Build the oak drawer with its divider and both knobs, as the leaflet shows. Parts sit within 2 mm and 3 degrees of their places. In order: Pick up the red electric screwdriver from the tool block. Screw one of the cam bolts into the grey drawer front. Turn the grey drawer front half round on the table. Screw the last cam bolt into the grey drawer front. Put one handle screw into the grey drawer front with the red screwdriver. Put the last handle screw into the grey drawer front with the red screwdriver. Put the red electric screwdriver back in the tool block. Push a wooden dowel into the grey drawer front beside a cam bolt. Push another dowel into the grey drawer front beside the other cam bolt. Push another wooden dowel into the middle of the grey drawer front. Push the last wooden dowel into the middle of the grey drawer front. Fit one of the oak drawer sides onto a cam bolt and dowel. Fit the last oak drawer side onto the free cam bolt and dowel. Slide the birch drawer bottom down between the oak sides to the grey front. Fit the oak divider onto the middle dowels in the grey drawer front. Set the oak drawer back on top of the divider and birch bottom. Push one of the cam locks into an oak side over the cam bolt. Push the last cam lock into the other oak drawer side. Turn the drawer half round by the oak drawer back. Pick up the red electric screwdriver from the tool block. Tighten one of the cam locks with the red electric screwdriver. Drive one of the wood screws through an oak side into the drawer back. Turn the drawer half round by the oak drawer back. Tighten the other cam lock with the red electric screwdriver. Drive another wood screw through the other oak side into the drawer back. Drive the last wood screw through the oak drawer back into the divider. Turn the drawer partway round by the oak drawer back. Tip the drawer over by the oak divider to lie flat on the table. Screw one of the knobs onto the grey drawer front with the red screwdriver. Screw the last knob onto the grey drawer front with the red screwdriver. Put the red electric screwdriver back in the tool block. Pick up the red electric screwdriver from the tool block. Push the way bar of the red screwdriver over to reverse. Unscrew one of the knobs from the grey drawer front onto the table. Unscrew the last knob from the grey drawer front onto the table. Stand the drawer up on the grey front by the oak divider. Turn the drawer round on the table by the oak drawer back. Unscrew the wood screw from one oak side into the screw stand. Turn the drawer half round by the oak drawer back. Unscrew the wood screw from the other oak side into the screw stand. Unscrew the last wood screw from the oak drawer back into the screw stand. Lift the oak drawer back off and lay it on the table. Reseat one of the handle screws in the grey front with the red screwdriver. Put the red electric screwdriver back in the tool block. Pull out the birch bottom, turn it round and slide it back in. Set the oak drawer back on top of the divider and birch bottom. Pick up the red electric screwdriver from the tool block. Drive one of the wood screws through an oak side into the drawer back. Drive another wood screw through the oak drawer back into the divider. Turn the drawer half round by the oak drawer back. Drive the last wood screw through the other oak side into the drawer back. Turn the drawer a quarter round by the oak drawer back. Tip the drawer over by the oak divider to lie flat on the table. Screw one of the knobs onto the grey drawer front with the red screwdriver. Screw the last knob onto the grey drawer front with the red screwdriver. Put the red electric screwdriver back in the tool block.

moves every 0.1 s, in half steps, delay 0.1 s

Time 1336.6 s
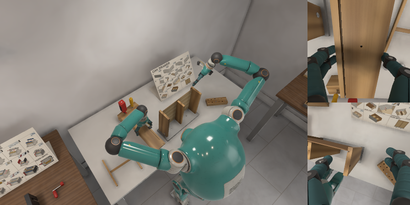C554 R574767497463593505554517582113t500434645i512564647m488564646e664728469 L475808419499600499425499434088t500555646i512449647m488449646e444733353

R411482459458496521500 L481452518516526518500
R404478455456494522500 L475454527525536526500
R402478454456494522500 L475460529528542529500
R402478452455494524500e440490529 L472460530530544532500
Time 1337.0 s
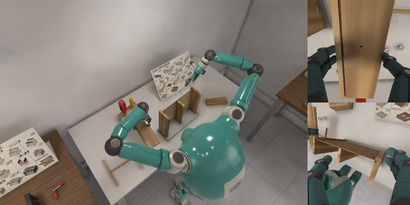C554 R556763488451584478547547575114t500434646i512565646m488565647e653724475 L471797423487598513415495448088t500555646i512449647m488449646e444729350

R402478452455494524500e438496529 L475460529529544534500
R398478452453494524500e431504531 L477460528529544534500
R399480450453494524500e426516534 L480464524530544532500
R401476450455494526500e429524533 L482462523532544532500
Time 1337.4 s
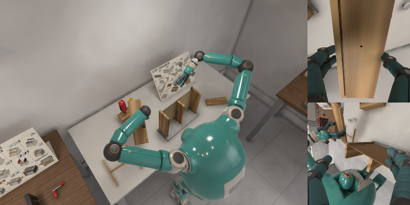C554 R534757477440563450533576556114t500434646i512565646m488565647e639723481 L465788430473587540405481476088t500554646i512449647m488449646e444728342

R403478450453494526500e428532528 L487460520532544532500
R403480450453494524500e423544529 L494462517530544532500
R403480450456494522500e420552526 L497464514530544532500
R405478451456496522500e417560522 L501460513531546534500
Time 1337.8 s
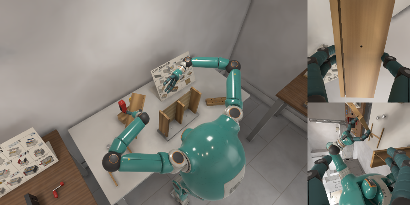C554 R513752467435531431515595528114t500434646i512565647m488565647e622730488 L462780435472568567408461501088t500554646i512449647m488449646e444730330

R421484459463496518500e429556514 L506464510529546534500
R449490474476498513500e451540507 L511464507530544532500
R472494487486500509500e472524504 L516462504532544532500
R491496496e491510502 L522460501532544532500
